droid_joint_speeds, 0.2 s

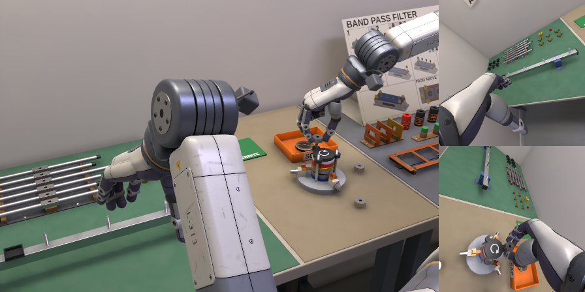R joints 115 44 -116 113 -97 43 -145, 533 -100 107, 0 0 -100, 77 64 0, 17, tips 15 31 125, 24 63 125, 6 62 125, -10 43 56, -22 42 51. L joints 23 79 17 115 81 -97 22, 438 446 241, 0 0 -100, -100 0 0, 96, tips 15 12 123, 21 -106 124, 4 -106 125, -13 -107 122, -28 -104 102. Torso joints 628. Base. Camera -7 771 665, 61 -62 -50, -72 -70 -1

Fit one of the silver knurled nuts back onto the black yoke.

[-0.04, -0.01, -0.02, 0.00, -0.07, -0.03, 0.04, 0.98, 0.000, 0.000, 0.000, 0.000, 0.000, 0.000, 0.000, 0.000, 0.000, 0.000, 0.000, 0.000, 0.000, 0.000, 0.000, 0.00, 0.00, 0.00, 0.00, 0.00, 0.00, 0.00, 0.00, 0.000, 0.000, 0.000, 0.000, 0.000, 0.000, 0.000, 0.000, 0.000, 0.000, 0.000, 0.000, 0.000, 0.000, 0.000, 0.000, 0.000, 0.000, 0.00]
